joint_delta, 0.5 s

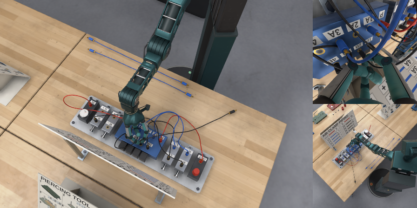R joints -62 49 49 2 -95 -46, 305 582 91, -21 65 -73, -23 69 68, 16, tips 0 29 104, 9 5 152, -9 5 152. Torso joints 691. Base. Camera 272 968 1233, -4 -44 -90, -100 4 2

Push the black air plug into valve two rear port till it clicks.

R498499485500515502485t500500500i486492491m513493492 B500500500
